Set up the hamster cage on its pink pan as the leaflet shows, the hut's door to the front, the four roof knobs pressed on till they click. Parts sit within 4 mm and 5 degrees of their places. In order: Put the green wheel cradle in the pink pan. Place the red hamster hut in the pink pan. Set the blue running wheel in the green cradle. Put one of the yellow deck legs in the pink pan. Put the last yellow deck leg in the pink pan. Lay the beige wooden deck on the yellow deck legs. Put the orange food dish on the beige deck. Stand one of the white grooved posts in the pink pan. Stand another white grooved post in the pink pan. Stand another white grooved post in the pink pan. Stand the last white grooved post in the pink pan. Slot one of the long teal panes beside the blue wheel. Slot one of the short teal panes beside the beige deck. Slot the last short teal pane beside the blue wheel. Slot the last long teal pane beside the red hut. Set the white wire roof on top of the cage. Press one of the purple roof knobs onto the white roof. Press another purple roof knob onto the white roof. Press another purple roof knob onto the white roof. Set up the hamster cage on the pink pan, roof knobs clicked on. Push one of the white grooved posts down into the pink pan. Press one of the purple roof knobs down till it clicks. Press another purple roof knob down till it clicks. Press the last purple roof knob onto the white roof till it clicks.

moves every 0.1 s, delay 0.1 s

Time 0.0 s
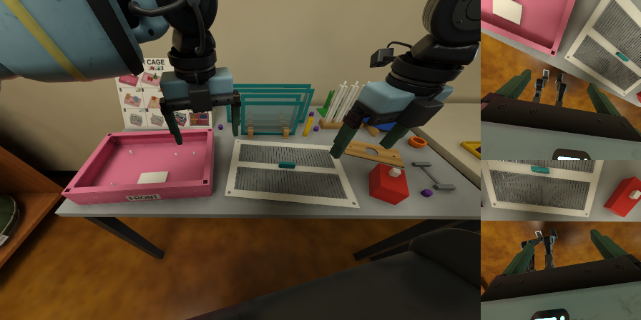C547 R560556313500600501597500523110e622494268 L480555322500600501597500524110e417513278 E487547

hold
R500497500e499495498 L500496500e500504502
R500489500e497485495 L500489500e501507504
R500481500501500500500e496477494 L501482499501500500500e503505505
R500479500e497474495 L501479500e503500503
R500483500e496475497 L500483500e504497502
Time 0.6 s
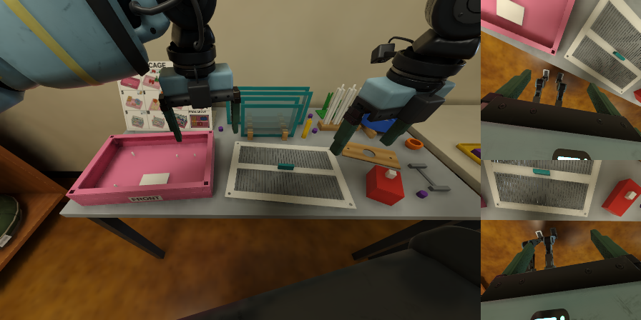C547 R560555314500600502597499523110e621491267 L480554323500600502597500524110e418520281 E487548

R500492500499500500500e497484500 L500492501499500500500e503501502
Re498495501 Le502506502
hold
L500500500
hold
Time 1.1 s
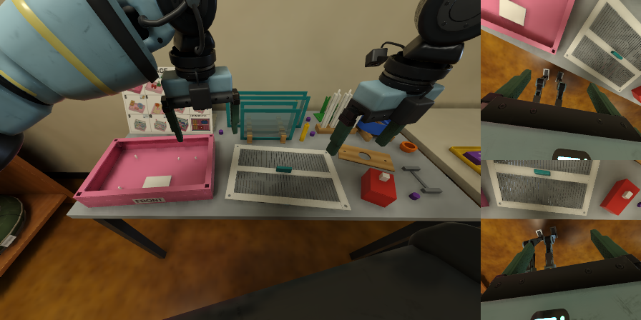C547 R559557315500600501597500523110e620491268 L480556324500600501597500524110e419525283 E487547

hold
hold
L501500499500500499500
L503500499500499498500
L504500498500499497500
L507500497499498495500e497499499
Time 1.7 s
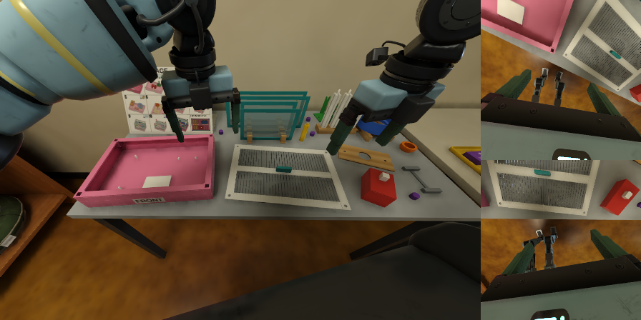C547 R559557315500600501597500523110e620491268 L481556324503600501597497525110e418525283 E487547

L509500497499497494500e496497498
L511499496499497493500e496496498
R500500500 L512498495499496491500e494498498
L514496494498495489500e492498497
L516497492497494488500e492498497
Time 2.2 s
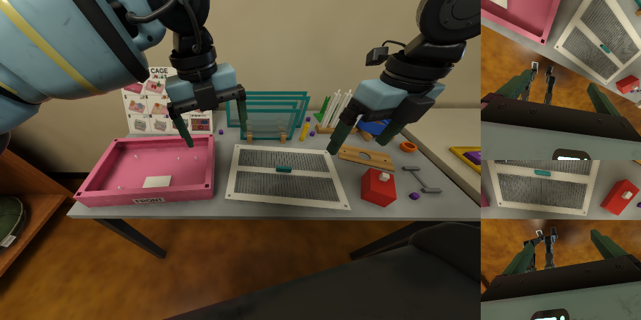C547 R559557315500600501597500523110e620491268 L487555321518598499593483532110e415524282 E487547

L518495491497494487500e490498496
L519493490496493486500e490498496
L520490489494492484500e490498496
L521488489492490483500e490499496
L521485488491489483500e489498495
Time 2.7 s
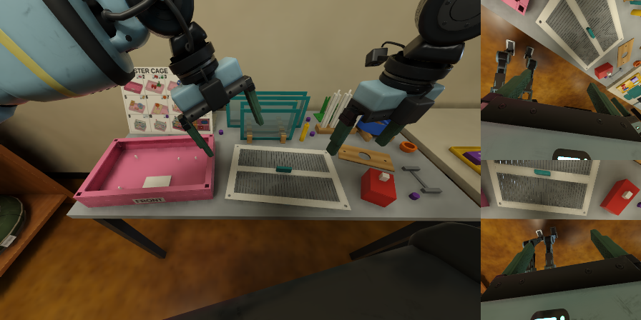C547 R559557315500600501597500523110e620491268 L498550316545589495580463547110e410523280 E487547

L521483487490489482500e487498494
L520480486488488481500e487499494
L519477487486487480500e487500494
L518474488484486480500e486500493
L516470490482485479500e486497492
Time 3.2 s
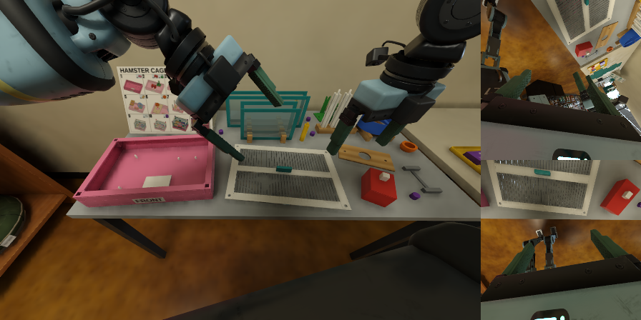C547 R559557315500600501597500523110e620491268 L509539309575566491550454573110e403522276 E487548

L514469492480484479500e485498491
L510467495478484479500e485499491
L507465498476483479500e484499490
L503465502474483479500e485499490
L499466506472482479500e485501490
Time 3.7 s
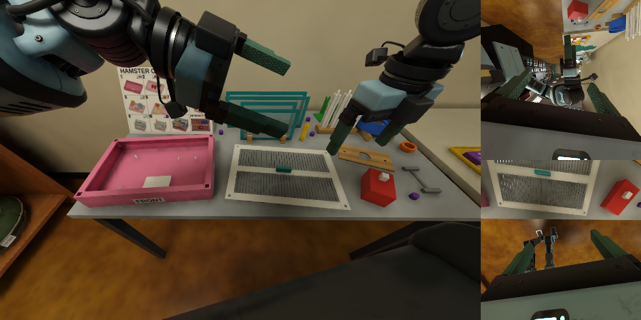C547 R559557315500600501597500523110e620491268 L514520307596528498508480598110e395520271 E487547

L494467510471482478500e485500489
L490468514470482478500
L486472518468482478500
L482477521466481477500
L477482524465481477500
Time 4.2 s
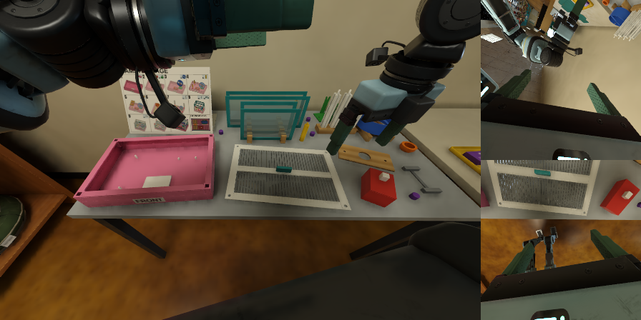C547 R559557315500600501597500523110e620491268 L508504315596493527478543588110e387520265 E487547

L471487526464481477500
L465493529463480476500
L457499531463478475500e486503487
L448505531462477474500
L442510528462476473500
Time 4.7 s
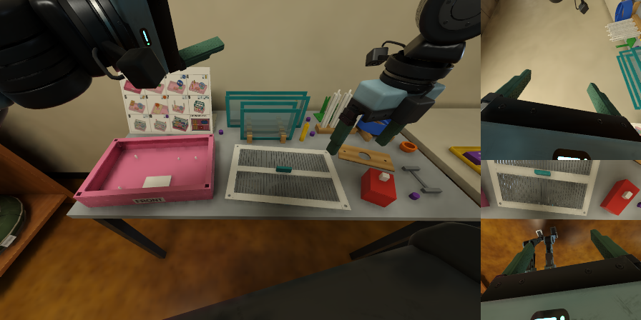C547 R559557315500600501597500523110e620491268 L487501330571487569490596528110e379520257 E487547

L438514523463476473500
L437519517464476473500
L439524509466475474500
L441528501468475475500e486499479
L444531493469476476500
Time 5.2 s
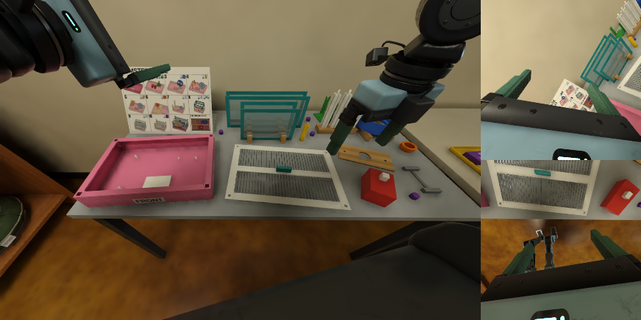C547 R559557315500600501597500523110e620491268 L453513338533516593543586470110e371521246 E487547

L449533484470476477500
L455535477471476479500
L459534472472477481500
L463532467473478483500
L468530462474478485500
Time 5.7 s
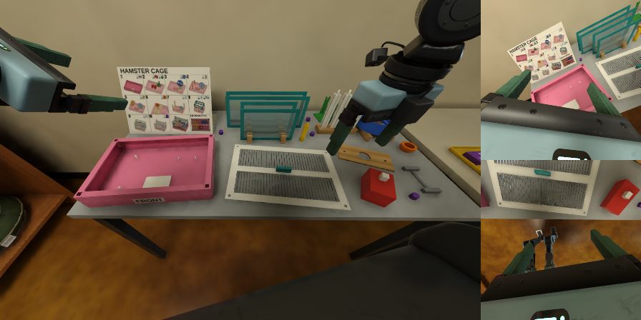C547 R559557315500600501597500523110e620491268 L428531325508557582585539464110e365523235 E487547

L473527459475479487500
L476524456476480488500
L480520456478482490500
L483517456479484492500
L486514457480485494500
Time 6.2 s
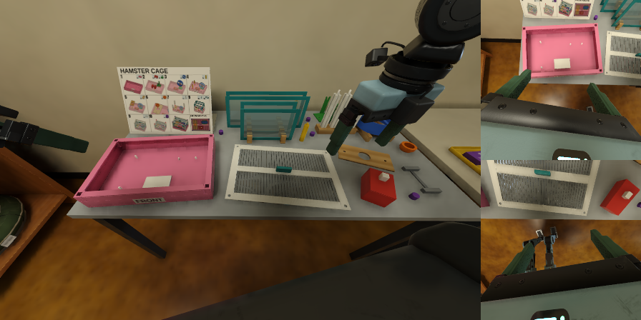C547 R559557315500600501597500523110e620491268 L416544301500586551599507488110e361525225 E487547

L488511458481486495500
L489508461483488496500
L490506463484490496500
L492504466485491497500
L494502470487492499500
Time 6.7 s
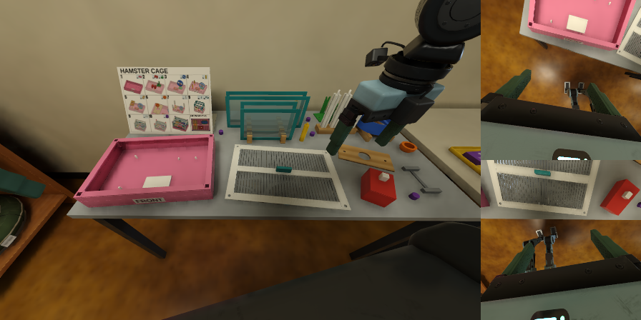C547 R559557315500600501597500523110e620491268 L410549279500598521599498510110e359527218 E487547

L495501473489493499500
L495500476490494499500
L495500480491495500500
L496500484493496500500
L498500487495498500500
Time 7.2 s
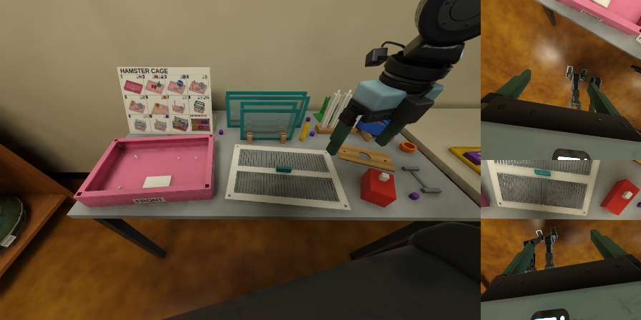C547 R559557315500600501597500523110e620491268 L407550267500600504598499521110e359527214 E487547

L498500491496498500500
L499500495
hold
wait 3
R501499500500501500500
R504499500
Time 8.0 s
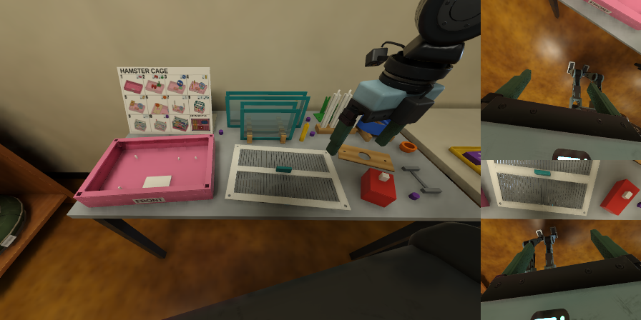C547 R559557315500600501597500523110e620491268 L407550264500600500597500523110e359528213 E487547

R506498500500502500500
R508497499501503500500
R510496499501504501500e506502490
R511496498501504501500e507502489
R513496498501504501500e508503489
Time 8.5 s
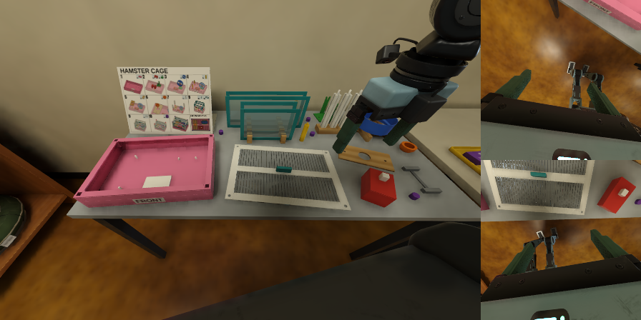C547 R564555315499600502599500517110e623492263 L407549264500600500597500523110e359528213 E487547

R514496498500505501500e510505488
R515495497500506502500e510507487 L500500500
R516495496501506502500e512508485
R516496495501506502500e512509485
R516497494500506502500e512510485
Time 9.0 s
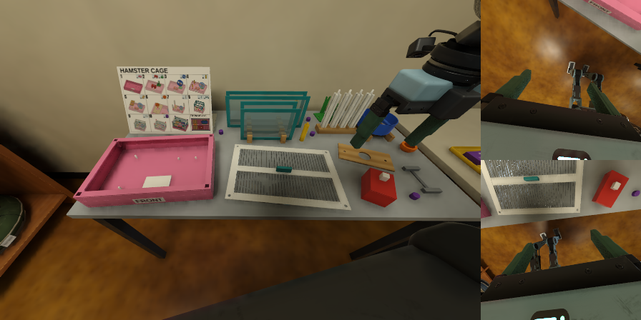C547 R572553313496600504600504507110e629496256 L407549264500600500597500523110e359528213 E487547

R516498494500506503500e513513485
R516499494500506504500e513515485
R515500493500506504500
R513501493499505504500
R511502493499504504500
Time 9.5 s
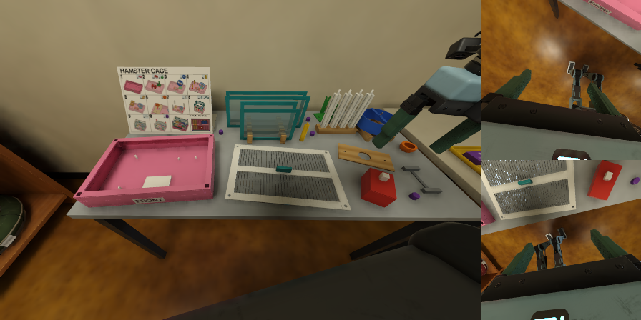C547 R580552310489599505599511496110e637505248 L407549264500600500597500523110e358528213 E487547

R509503493499504504500
R507503492498503505500e510521493
R505504492498502505500e510525496
R503505494498502505500e508525499
R501506495498501504500e507524501
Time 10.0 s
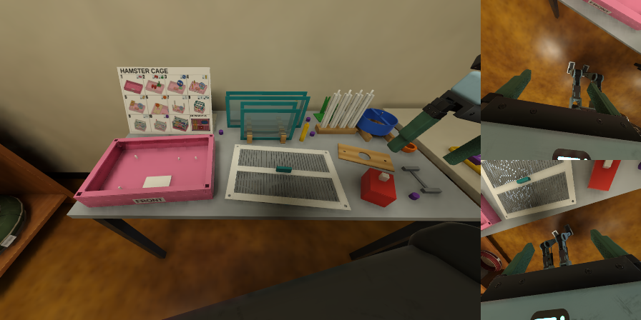C547 R584554305480598503597520489110e642518245 L407549264500600500597500523110e358528214 E487547

R498505495498499504500e506524504
R496505495499498504500e504523506
R495505496499498503500e503523508
R493504497498497503500e501522513
R491503498498496502500e500519515
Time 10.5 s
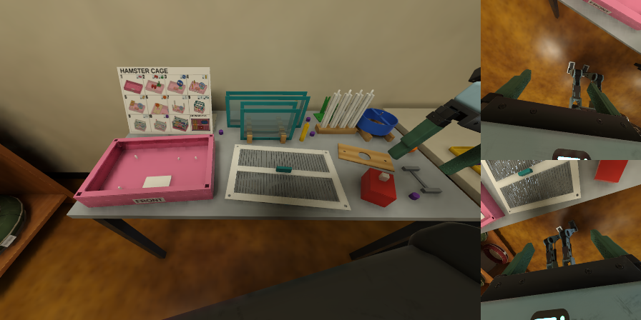C547 R583557303473596499596527491110e644531248 L407549264500600500597500523110e358528214 E487547

R490502499499495501500e499516516
R490502498499495501500e498513516
R490500498499495500500e497511517
R489499499500494499500
R489499500500494498500
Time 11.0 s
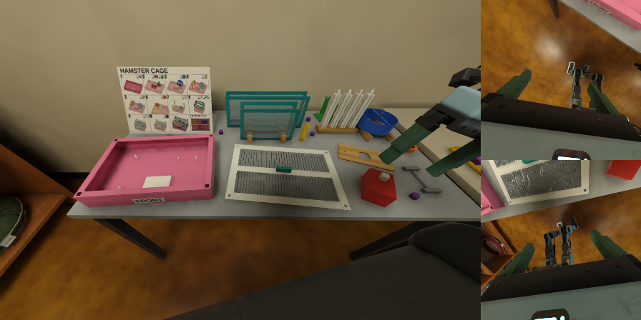C547 R577557302472596495596528499110e643537257 L407549264500600500597500523110e359528214 E487547

R490497500501494497500e494504519
R490496500501494496500
R491496500501495496500
R492497500501495496500
R493495500502495495500
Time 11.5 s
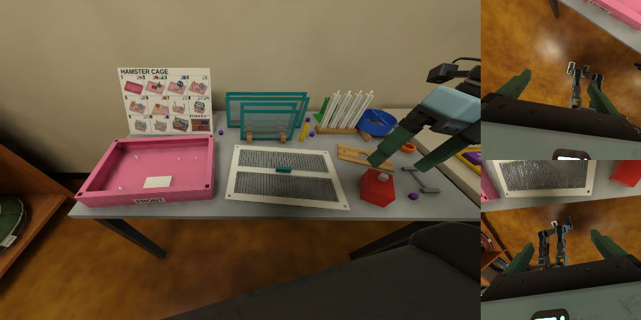C547 R572557302478597493597522510110e638541269 L407550264500600500597500523110e358528213 E487547

R494494500502495495500
R495495500502496495500
R496495500502497495500e495487510
R496495500502497494500e502465494 Le501502501
R497493499502498495500e501468494
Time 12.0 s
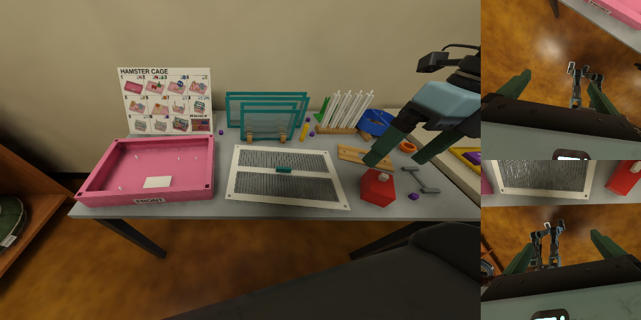C547 R569553302488599495598513518110e635537276 L407550264500600500597500523110e359528213 E487547

R498493499502498494500e499477499
R498494500502498495500e497484502
R498496501502498496500
R499496500502498497500
R500497500501499497500
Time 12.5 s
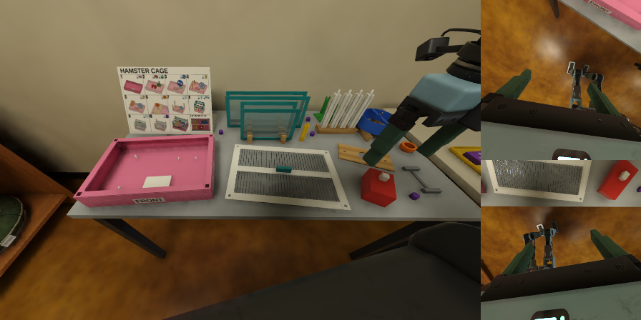C547 R567550302497600499597503522110e633529277 L407549264500600500597500523110e359528213 E487547

R500497500501500498500
Re499495499
R500499500500500499500
hold
hold
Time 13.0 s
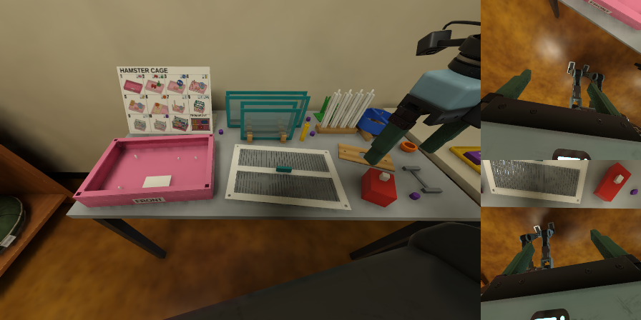C547 R567549302500600500597500523110e632527278 L407549264500600500597500523110e359527214 E487547

hold
B502500499
B509498497
B519496493
B529493489
B539491486
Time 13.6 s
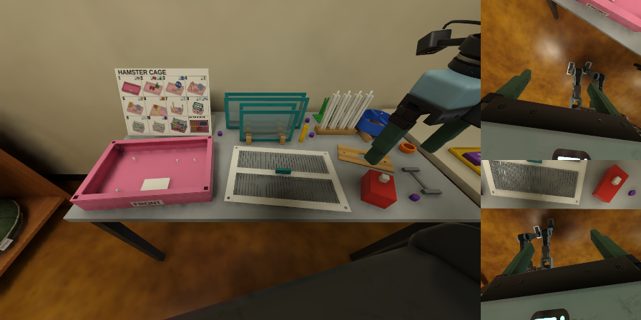C547 R567549302500600500597500523110e633528280 L407549264500600501597500523110e359528217 E487547

R500501502 B547490483
B553489480
B558487478
B561485477
B564485476
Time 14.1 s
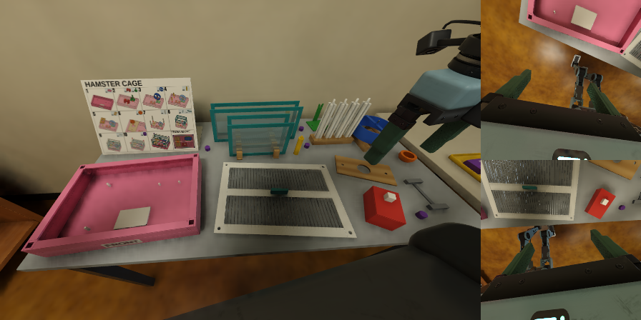C547 R567549302500600500597500523110e633527280 L407549264500600500597500523110e359527219 E487547

B565485476
B564485476
B562486476
B558487478
B553488480
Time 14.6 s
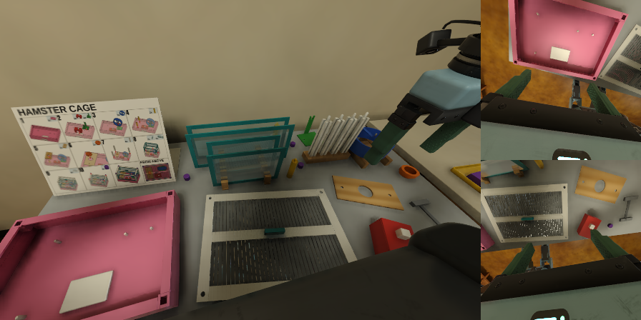C547 R567549302500600500597500523110e633527280 L407549264500600500597500523110e359527218 E487547

B547489483
B539491485
B530493489
B521496492
B511498496
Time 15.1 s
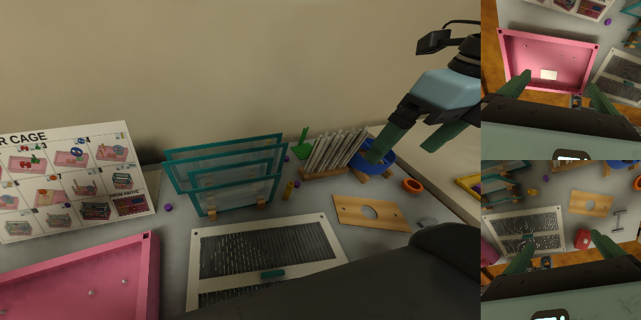C547 R567549302500600500597500523110e632527278 L407549264500600500597500523110e358527214 E487548

hold
hold
hold
hold
hold
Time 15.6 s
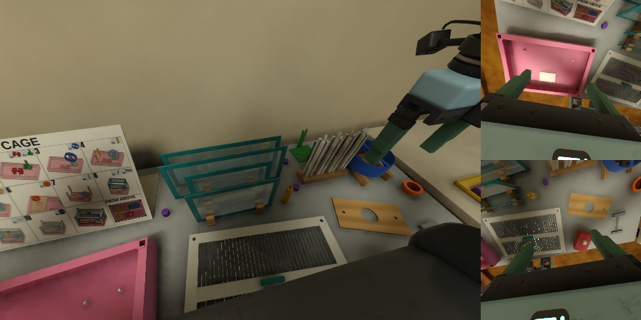C547 R567549302500600500597500523110e632527278 L407549264500600500597500523110e359528214 E487547

hold
hold
E502500
E516497
E538493
E553490
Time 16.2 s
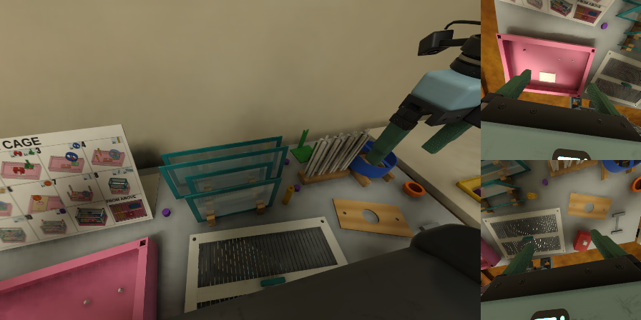C547 R570549299500600500598500519110e634527273 L408549267500600500598500520110e358528218 E489547

E549491
hold
hold
hold
hold
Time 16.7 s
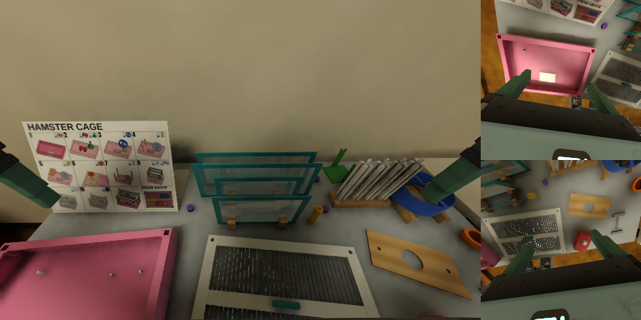C545 R581550284500600500600500500110e639528246 L416550283500600500600500500110e358528245 E500545

hold
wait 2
R502502509500504500500
R505504519500508500500
R508507530500512500500
R510510539500516500500
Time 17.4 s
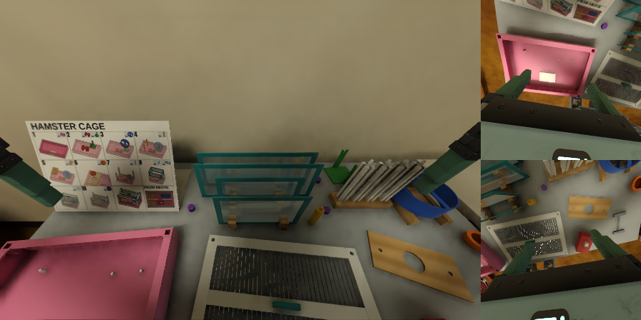C545 R583551291500600500599500489110e638529248 L416550284500600500600500500110e358528245 E500545

R511511544500518500500
R512511545501519500500
R512510546501519500500e491498518
R512511546501519500500e489497520
R511511546501519500500e488499521
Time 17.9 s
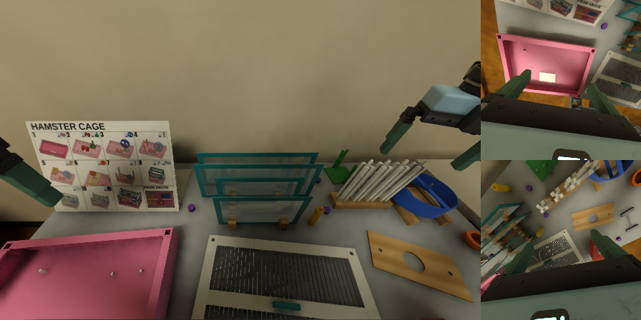C545 R590558316499600499589500455110e633529258 L416550284500600500600500500110e358528245 E500545

R511511546501519500500e486500523
R512511546501519500500e484498524
R512511545501519499500
R511513542501519499500
R509516539501519500500
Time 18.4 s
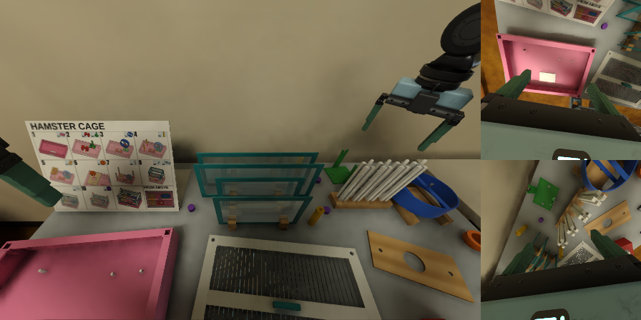C545 R597564340500600499567499426110e624529271 L416550284500600500600500500110e358528245 E500545

R508520535501519500500
R508524531501520500500
R507528526501519500500
R506531522501519499500
R504534517501519499500e491512510
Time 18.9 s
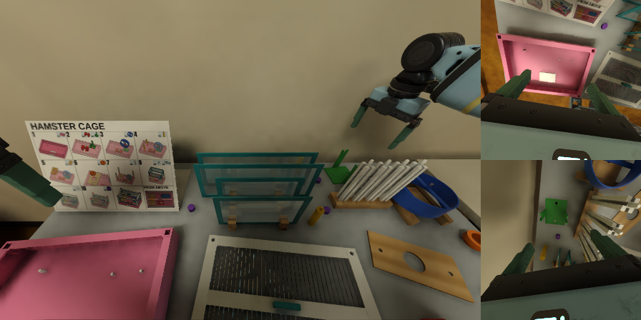C545 R601578355500600500537500407110e616534281 L416550284500600500600500500110e358528245 E500545

R503536513501519500500e494511506
R502536508501517500500
R501533504500514500500
R501526501500508500500
R500516500501503500500
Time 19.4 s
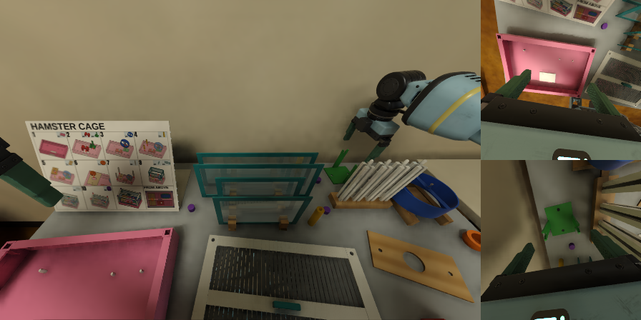C545 R602596359500600500510500400110e614541283 L416550284500600500600500500110e358528245 E500545

R500508500
R500503500500500500500
hold
hold
R502507499500499500500
R503516498500498499500
